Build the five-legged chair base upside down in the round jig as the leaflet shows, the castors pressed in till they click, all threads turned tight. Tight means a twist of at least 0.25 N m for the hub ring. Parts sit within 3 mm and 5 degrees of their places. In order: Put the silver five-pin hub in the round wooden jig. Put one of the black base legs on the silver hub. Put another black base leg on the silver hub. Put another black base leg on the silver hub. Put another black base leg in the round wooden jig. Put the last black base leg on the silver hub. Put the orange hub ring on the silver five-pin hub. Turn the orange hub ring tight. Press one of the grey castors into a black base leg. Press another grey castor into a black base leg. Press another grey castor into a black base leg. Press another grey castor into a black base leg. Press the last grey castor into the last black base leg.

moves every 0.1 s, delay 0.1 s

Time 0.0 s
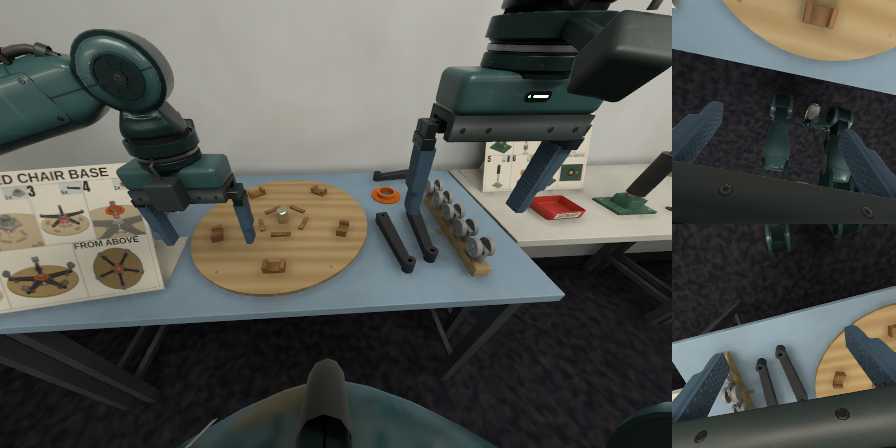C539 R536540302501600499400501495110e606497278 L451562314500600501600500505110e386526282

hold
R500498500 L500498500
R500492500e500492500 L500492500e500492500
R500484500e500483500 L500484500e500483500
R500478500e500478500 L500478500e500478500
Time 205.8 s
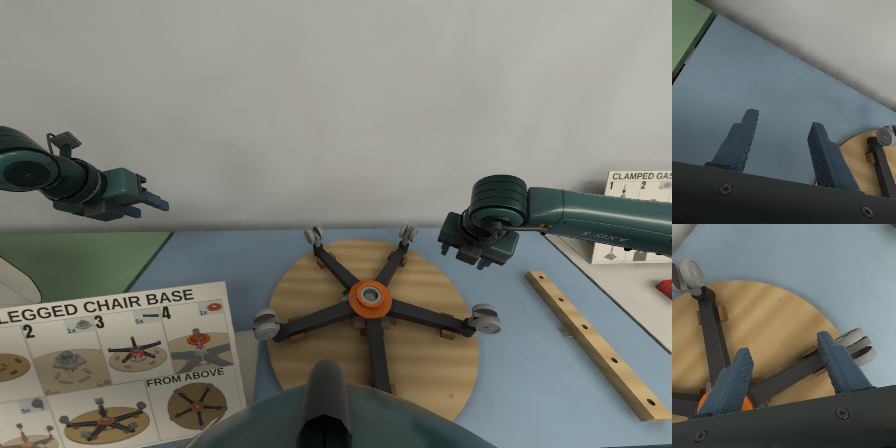C539 R569595333525591534582499443062e622540280 L400572348498579561596485523049e367539248

done
